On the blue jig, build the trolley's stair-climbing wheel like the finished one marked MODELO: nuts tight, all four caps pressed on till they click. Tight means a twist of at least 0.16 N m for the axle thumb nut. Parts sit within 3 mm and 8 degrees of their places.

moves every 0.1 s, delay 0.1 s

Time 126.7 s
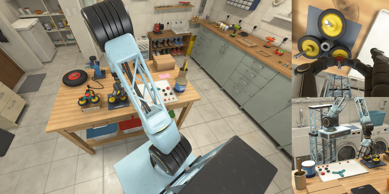C550 R451688412500600500587500549018t500476658i530601674m500518660r470597675e474530341

Rt500495500i500518488r500519489
Ri500514489r500513491
Ri500510492
Rr500505496
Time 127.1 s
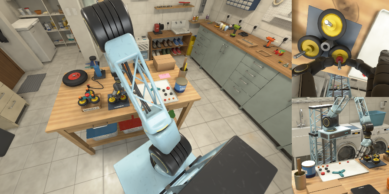C550 R451688412500600500587500549030t500472658i530619662m500525660r470617664e474530341

Rr500505496
R500499500t500501500i500503497r500505496
R500493500r500505495
R501484500i500502498
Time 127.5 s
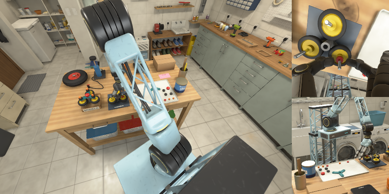C550 R451687412500600500587500549030t500472658i530622659m500525660r470622659e475529341

R501472500
R500460500i500504496
R509463498500501500500
R528480493
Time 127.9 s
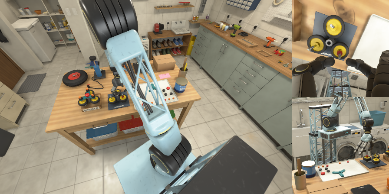C550 R453673412500600501587500548030t500472658i530622659m500525660r470624657e480522333

R542499490499502500500i500504496
R547510490499503500500i500503497
R547516489500503499500
R546518489500503499500
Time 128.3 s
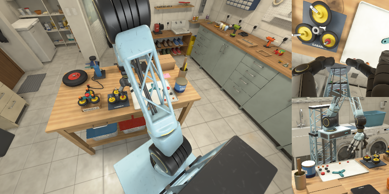C550 R474677406500600500589500545030t500472658i530621660m500525660r470624657e488519332

R544519490
R541521491500502500500i500503497
R536524491500503500500
R530526492
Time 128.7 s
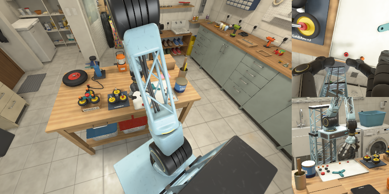C550 R490685403499600500591500542030t500472658i530620661m500525660r470624657e494520338

R521526495i500503497
R511524498500501499500
R503517499
Ri500503497
